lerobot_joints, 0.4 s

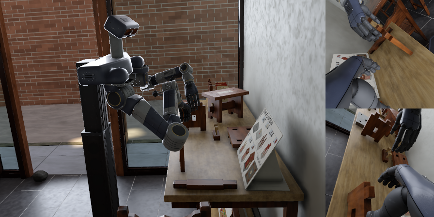R joints 17 59 -74 121 54 -84 22, 314 67 1036, 0 0 -100, 37 93 0, 68, tips 15 4 125, 21 87 126, 4 88 125, -12 88 122, -27 88 109. L joints 87 73 -76 107 109 -85 -75, 379 286 1053, 22 0 -97, 0 100 0, 92, tips 15 6 124, 21 -100 125, 4 -101 125, -12 -101 122, -28 -100 104. Torso joints 635. Base. Camera 421 -1505 1565, -12 95 -28, 99 10 -6
{"right_j1.pos": 17.5, "right_j2.pos": 59.2, "right_j3.pos": -73.8, "right_j4.pos": 120.7, "right_j5.pos": 53.8, "right_j6.pos": -83.8, "right_j7.pos": 22.4, "right_grip.pos": 71, "right_thumb_x.pos": 14.8, "right_thumb_y.pos": 4.3, "right_thumb_z.pos": 125.0, "right_index_x.pos": 20.8, "right_index_y.pos": 87.3, "right_index_z.pos": 125.6, "right_middle_x.pos": 3.9, "right_middle_y.pos": 87.9, "right_middle_z.pos": 125.3, "right_ring_x.pos": -12.2, "right_ring_y.pos": 88.2, "right_ring_z.pos": 121.7, "right_little_x.pos": -27.2, "right_little_y.pos": 88.2, "right_little_z.pos": 109.3, "left_j1.pos": 86.7, "left_j2.pos": 73.2, "left_j3.pos": -76.1, "left_j4.pos": 106.7, "left_j5.pos": 109.5, "left_j6.pos": -85.1, "left_j7.pos": -74.7, "left_grip.pos": 96, "left_thumb_x.pos": 15.3, "left_thumb_y.pos": 6.5, "left_thumb_z.pos": 123.9, "left_index_x.pos": 21.0, "left_index_y.pos": -100.1, "left_index_z.pos": 125.2, "left_middle_x.pos": 4.1, "left_middle_y.pos": -100.9, "left_middle_z.pos": 125.2, "left_ring_x.pos": -12.4, "left_ring_y.pos": -101.4, "left_ring_z.pos": 121.6, "left_little_x.pos": -28.1, "left_little_y.pos": -99.9, "left_little_z.pos": 104.1, "t1.pos": 634.7, "forward.pos": 0.0, "left.pos": 0.0, "turn_left.pos": 0.0}

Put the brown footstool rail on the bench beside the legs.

{"right_j1.pos": 13.9, "right_j2.pos": 57.7, "right_j3.pos": -76.4, "right_j4.pos": 125.7, "right_j5.pos": 38.5, "right_j6.pos": -94.8, "right_j7.pos": 47.8, "right_grip.pos": 60, "right_thumb_x.pos": 14.8, "right_thumb_y.pos": 12.9, "right_thumb_z.pos": 124.6, "right_index_x.pos": 20.8, "right_index_y.pos": 82.2, "right_index_z.pos": 125.6, "right_middle_x.pos": 3.9, "right_middle_y.pos": 83.5, "right_middle_z.pos": 125.3, "right_ring_x.pos": -12.2, "right_ring_y.pos": 85.8, "right_ring_z.pos": 121.7, "right_little_x.pos": -27.0, "right_little_y.pos": 88.1, "right_little_z.pos": 109.3, "left_j1.pos": 86.7, "left_j2.pos": 73.2, "left_j3.pos": -76.2, "left_j4.pos": 106.7, "left_j5.pos": 109.4, "left_j6.pos": -85.0, "left_j7.pos": -74.8, "left_grip.pos": 95, "left_thumb_x.pos": 15.3, "left_thumb_y.pos": 6.5, "left_thumb_z.pos": 123.9, "left_index_x.pos": 21.0, "left_index_y.pos": -100.1, "left_index_z.pos": 125.2, "left_middle_x.pos": 4.1, "left_middle_y.pos": -100.9, "left_middle_z.pos": 125.2, "left_ring_x.pos": -12.5, "left_ring_y.pos": -101.9, "left_ring_z.pos": 121.6, "left_little_x.pos": -28.1, "left_little_y.pos": -100.0, "left_little_z.pos": 104.0, "t1.pos": 635.2, "forward.pos": -0.1, "left.pos": -0.1, "turn_left.pos": 0.0}
